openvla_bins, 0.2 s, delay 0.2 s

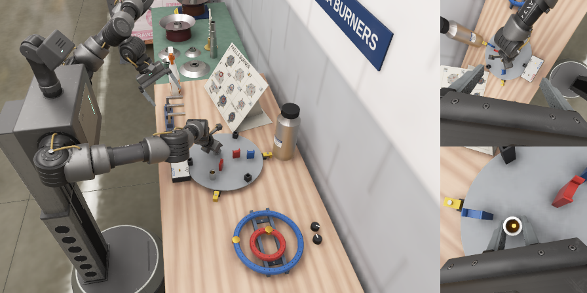R -21 15 1666, 30 31 90, 81 41 -41, 29. L -213 -204 1345, 49 70 51, -83 56 1, 110. Base. Camera 2138, -1 -70 -71

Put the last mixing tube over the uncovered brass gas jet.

128 128 128 128 128 128 100 128 128 128 128 128 128 255 128 128 128
